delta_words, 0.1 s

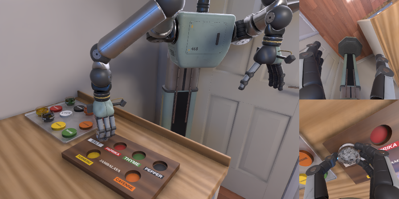R -163 448 695, 0 100 0, 53 0 -85, 48, tips 0 -34 145, 23 21 146, 0 32 146, -23 23 147. L 422 227 717, 0 100 0, -97 0 -23, 126, tips 0 76 145, 23 -74 147, 0 -74 147, -23 -74 147. Base. Camera 502, 2 39 92, 100 -5 0

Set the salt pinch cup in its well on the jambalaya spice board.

R down 2 close 14t500511497i500494498m500493499r500493498 L right 0 tipaway 0 B500500500
